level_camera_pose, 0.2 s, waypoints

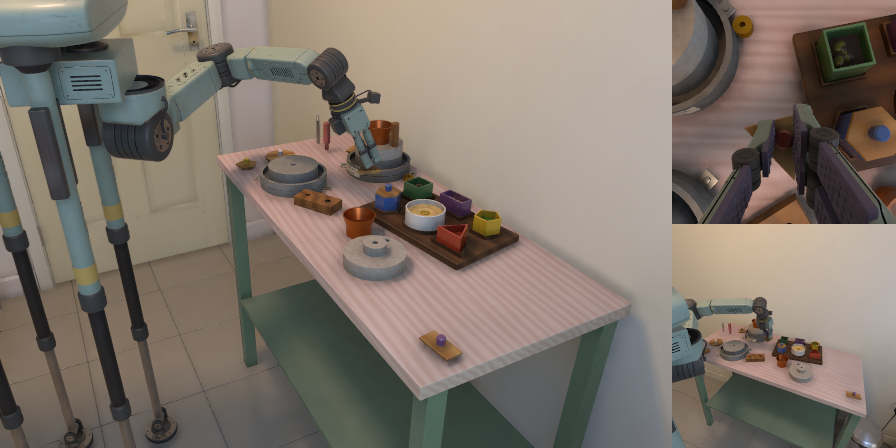R 79 533 1314, 40 90 18, 42 0 -91, 14. Base. Camera 650, 0 48 88, 100 0 0
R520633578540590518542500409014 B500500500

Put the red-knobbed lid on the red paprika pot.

R525628570543590511527500404005
